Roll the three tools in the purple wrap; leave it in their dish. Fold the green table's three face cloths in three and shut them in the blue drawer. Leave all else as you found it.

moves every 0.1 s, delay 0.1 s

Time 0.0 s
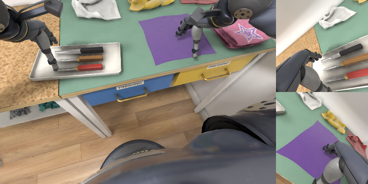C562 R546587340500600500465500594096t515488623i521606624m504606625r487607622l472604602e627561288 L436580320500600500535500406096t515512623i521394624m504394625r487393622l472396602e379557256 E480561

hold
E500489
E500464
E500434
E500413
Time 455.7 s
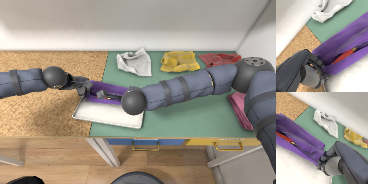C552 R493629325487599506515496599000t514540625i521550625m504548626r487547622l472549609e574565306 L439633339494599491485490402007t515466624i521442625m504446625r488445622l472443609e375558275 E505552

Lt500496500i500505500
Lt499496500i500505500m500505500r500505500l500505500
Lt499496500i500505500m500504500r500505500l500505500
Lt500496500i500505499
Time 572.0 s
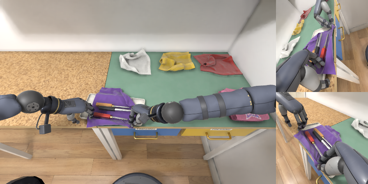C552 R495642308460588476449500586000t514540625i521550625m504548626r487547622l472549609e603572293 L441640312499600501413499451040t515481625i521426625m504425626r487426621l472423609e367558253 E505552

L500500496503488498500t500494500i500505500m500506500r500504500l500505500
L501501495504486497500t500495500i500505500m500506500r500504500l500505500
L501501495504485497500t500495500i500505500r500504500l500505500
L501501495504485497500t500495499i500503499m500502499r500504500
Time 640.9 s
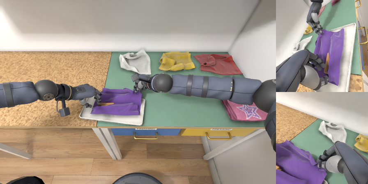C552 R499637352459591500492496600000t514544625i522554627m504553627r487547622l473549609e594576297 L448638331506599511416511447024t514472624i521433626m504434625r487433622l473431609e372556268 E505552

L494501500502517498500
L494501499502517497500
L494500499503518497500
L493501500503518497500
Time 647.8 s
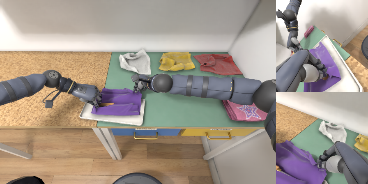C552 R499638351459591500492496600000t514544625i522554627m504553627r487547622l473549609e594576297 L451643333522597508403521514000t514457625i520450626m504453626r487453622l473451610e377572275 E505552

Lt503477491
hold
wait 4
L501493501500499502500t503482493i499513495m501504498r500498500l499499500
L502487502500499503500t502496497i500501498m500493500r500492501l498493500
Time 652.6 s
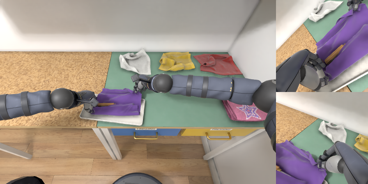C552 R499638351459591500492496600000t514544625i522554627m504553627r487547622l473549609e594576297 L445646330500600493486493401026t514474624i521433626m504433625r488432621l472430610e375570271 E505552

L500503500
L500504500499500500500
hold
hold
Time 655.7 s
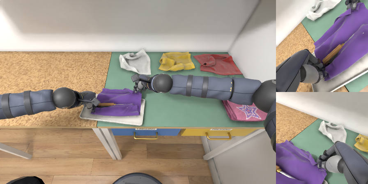C552 R499638351459591500492496600000t514544625i522554627m504553627r487547622l473549609e594576297 L446647330500600490486490401000t514458624i522447626m504452625r488453621l473451609e375571272 E505552

hold
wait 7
L499498498501500500500
L499496495502500500500
L499495494502500500500
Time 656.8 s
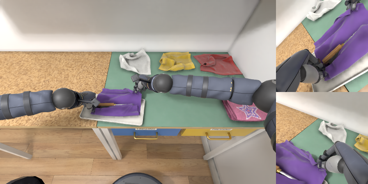C553 R499638351459591500492497600000t514544625i522554627m504553627r487547622l473549609e594576297 L446646328500600492486492401000t514458624i522447626m504452625r488453621l473451609e375570271 E505552

L499495495502500500500
L499495496502500500500
L499495496502500500500
L499495497502500499500
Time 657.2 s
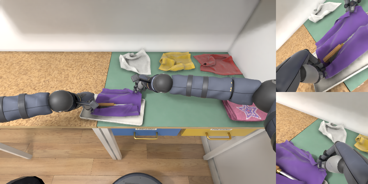C552 R499638351459591500492497600000t514544625i522554627m504553627r487547622l473549609e594576297 L446644327500600495486495401000t514458624i522447626m504452625r488453621l473451609e374569269 E505552

L499495497502500498500
L499494498503500497500
L499494499503500497500
L500493499503500497500
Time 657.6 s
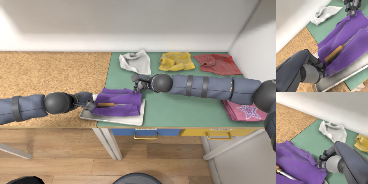C552 R499638351459591500491496600000t514544625i522554627m504553627r487547622l473549609e594576297 L445642326504600499486499401000t514458624i522447626m504452625r488453621l473451609e372568266 E505552

L500493499502500497500
L500496499501500498500
hold
hold
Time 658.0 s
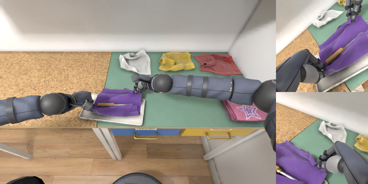C552 R499638352459591500492496600000t514544625i522554627m504553627r487547622l473549609e594576297 L446640326507600501486502401000t514458624i522447626m504452625r488453621l473451609e371567264 E505552

L500501497502500500500
L499501493504500500500
L499502491504500500500
L499502491504500500500
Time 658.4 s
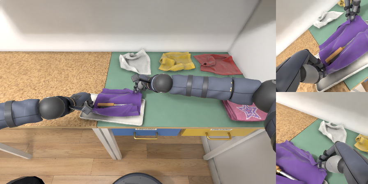C553 R499638351459591500492497600000t514544625i522554627m504553627r487547622l473549609e594576297 L445640324507600505486506401000t514458624i522447626m504452625r488453621l473451609e370567262 E505552

L499503491505500500500
L499503492505500500500
L499504492506500500500
L499504492507500500500
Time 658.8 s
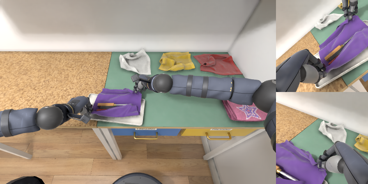C552 R499638351459591500491497600000t514544625i522554627m504553627r487547622l473549609e594576297 L445642320507599513486514402000t514458624i522447626m504452625r488453621l473451609e369568258 E505552

L499505493507500500500
L500506493506499500500
L500507493506499499500
L500506494506500499500
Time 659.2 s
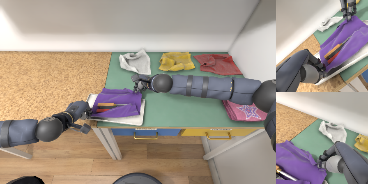C552 R499638351459591500492497600000t514544625i522554627m504553627r487547622l473549609e594576297 L445644318507597523487524404000t514458624i522447626m504452625r488453621l473451609e369570257 E505552

L499504496504500500500
hold
hold
hold
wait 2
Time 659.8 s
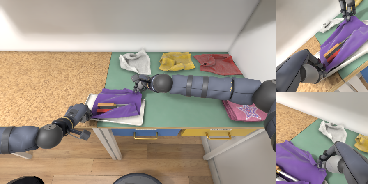C552 R499638351459591500492496600000t514544625i522554627m504553627r487547622l473549609e594576297 L444645317507596527487527405000t514458624i522447626m504452625r488453621l473451609e369570256 E505552

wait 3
L500500498501500500500
L500500496
L499500495502500500500
L499500495
L499501494501500499500
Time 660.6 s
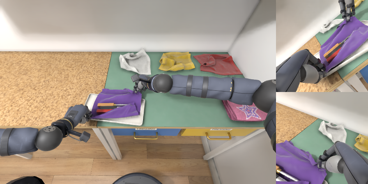C552 R499638351459591500492496600000t514544625i522554627m504553627r487547622l473549609e594576297 L444645316507596529487529405000t514458624i522447626m504452625r488453621l473451609e369570255 E505552

L499501495501500499500
hold
hold
hold
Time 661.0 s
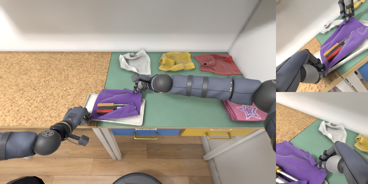C552 R499638351459591500492497600000t514544625i522554627m504553627r487547622l473549609e594576297 L444646314508595530487530406000t514458624i522447626m504452625r488453621l473451609e368570254 E505552

Lt503480492
Lt503489495i498507497m500498499r499494501l498495500
Lt502504499i499494500m500489501r500490500l498485501
Lt501514500i499487500m500487501r499479502l499484501
Lt502516501i500488499m500484501r500485500l501490500
Li500491499l501494499
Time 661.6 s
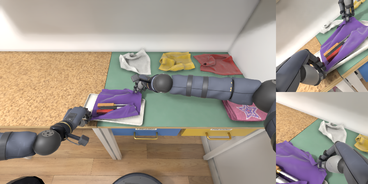C552 R499638351459591500492496600000t514544625i522554627m504553627r487547622l473549609e594576297 L444646314508595530487530406011t515466624i521439626m504441626r487437623l471436610e368570254 E505552

Lt500504500i500497499m500495499l501496499
Lm500499500
hold
hold
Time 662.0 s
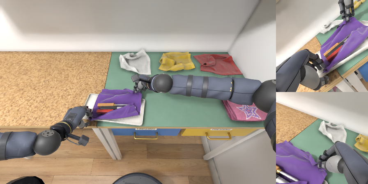C552 R499638351459591500492496600000t514544625i522554627m504553627r487547622l473549609e594576297 L444646314508595530487530406025t515473624i521434625m504433626r487433622l472431609e368570254 E505552

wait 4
L495494500498500501500t500505500i500495500m500495499r500495500l500494500
L490489501495500501500t500514500i500486500m500486499r500486500l501488500
L492487503494500501500t500516500i500484500m500484500r500485500l501487500
L496489504494500501500
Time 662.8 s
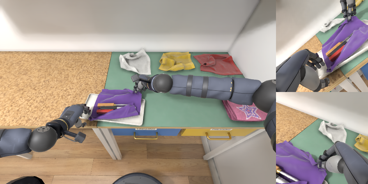C552 R499638352459591500491496600000t514544625i522554627m504553627r487547622l473549609e594576297 L441642314507597524487525404049t515485624i521421625m504421625r487421622l473420609e367566252 E505552

L501491507494499501500l500495500
L506491512494498502500m500499500l499496500
L512492517493497502500
L517493521493497502500l500499500
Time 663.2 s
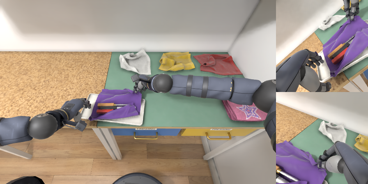C552 R500638352459591500492496600000t514544625i522554627m504553627r487547622l473549609e594576297 L443638319504599515489515402058t515490624i521417625m504417625r487417622l472414609e369567257 E505552

L519495522494497503500e515511536
L519497520494496503500
L517499517495496502500
L516502515496497501500
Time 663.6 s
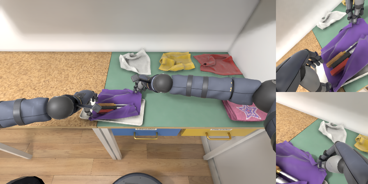C553 R499638351459591500492496600000t514544625i522554627m504553627r487547622l473549609e594576297 L450637327500600506494506400059t515490624i521417625m504417625r487417622l473414609e374571268 E505552

L515505513497497500500
L514507510497497500500
L509504506498498500500
hold
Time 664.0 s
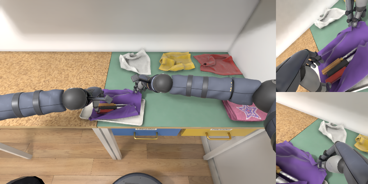C553 R499638351459591500492497600000t514544625i522554627m504553627r487547622l473549609e594576297 L457639332500600501498501400059t515490624i521417625m504417625r487417622l473414609e381575279 E505552

L500500500
hold
hold
hold
L500506500
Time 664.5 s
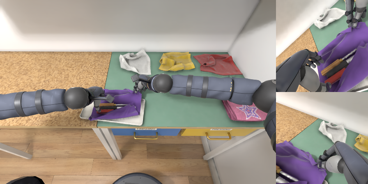C552 R499638351459591500491496600000t514544625i522554627m504553627r487547622l473549609e594576297 L457639332500600501498501400059t515490624i521417625m504417625r487417622l473414609e381575279 E505552

L500512499500499500500
L500514499
L500514500500499500500
L500514500
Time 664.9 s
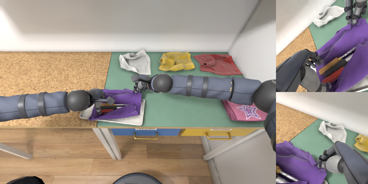C552 R499638351459591500492496600000t514544625i522554627m504553627r487547622l473549609e594576297 L457643332500600501499501400059t515490624i521417625m504417625r487417622l473414609e382577279 E505552

L500513499
L500507499
hold
L500500500
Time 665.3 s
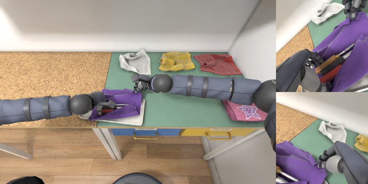C552 R499638351459591500492496600000t514544625i522554627m504553627r487547622l473549609e594576297 L457648332500600501500501400059t515490624i521417625m504417625r487417622l473414609e382580279 E505552

hold
Lt500495500i500505500m500504500r500504500l500503500
L500500500t500487500i500513500m500512500r500512500l500511500
Lm500512500r500512500l500511500
Lt500496500i500501500m500500499r501501500l500504500
